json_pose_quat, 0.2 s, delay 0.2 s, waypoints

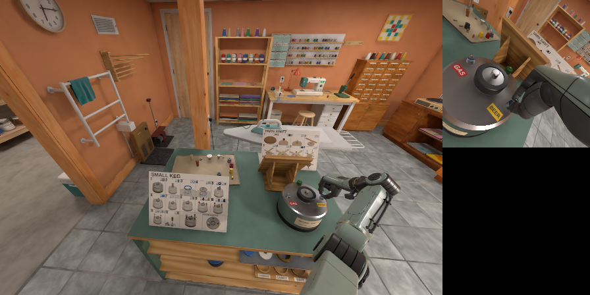R 792 197 175, 2 5 -100, 32 94 5, 0, tips 19 43 149, 22 70 150, 8 54 75, -13 51 67. Base. Head 57 36. Camera 78 74 830, 44 68 -59, 84 -54 0
{"arm": {"position": [0.792, 0.197, 0.175], "rotation": [0.004, 0.164, 0.986, 0.027], "gripper": 0.000, "thumb": [0.019, 0.043, 0.149], "index": [0.022, 0.070, 0.150], "middle": [0.008, 0.054, 0.075], "ring": [-0.013, 0.051, 0.067]}, "base": [0.000, 0.000, 0.000], "head": [0.995, 0.628]}

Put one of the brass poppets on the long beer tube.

{"arm": {"rotation": [0.005, 0.157, 0.987, 0.028], "gripper": 0.009, "thumb": [0.019, 0.036, 0.149], "index": [0.021, 0.076, 0.150], "middle": [0.008, 0.053, 0.083], "ring": [-0.013, 0.050, 0.074]}, "head": [0.993, 0.628]}
